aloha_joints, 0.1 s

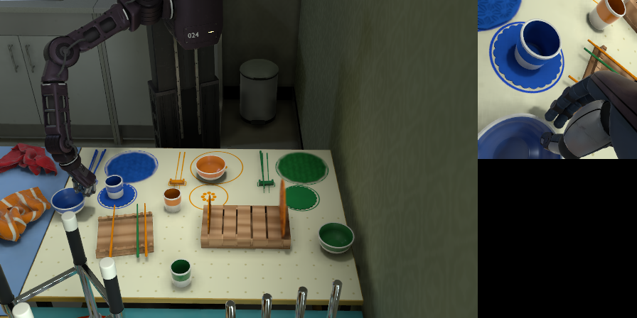R joints 63 73 -126 67 -35 33 71, 294 -494 80, -15 -33 -93, 39 85 -36, 12, tips 13 28 104, 20 52 105, 6 52 105, -8 34 56, -18 34 49. Torso joints 812. Base. Camera 1644 -558 1177, -72 33 -61, 41 91 1
[1.107, 1.279, -2.200, 1.165, -0.605, 0.578, 1.245, 0.14, 0.013, 0.028, 0.104, 0.020, 0.052, 0.105, 0.006, 0.052, 0.105, -0.008, 0.034, 0.056, -0.018, 0.034, 0.049, 0.812, 0.000, 0.000, 0.000]

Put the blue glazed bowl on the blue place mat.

[1.062, 1.253, -2.177, 1.129, -0.565, 0.575, 1.211, 0.24, 0.013, 0.022, 0.104, 0.020, 0.057, 0.105, 0.006, 0.057, 0.105, -0.008, 0.034, 0.056, -0.018, 0.034, 0.048, 0.812, 0.000, 0.000, 0.000]
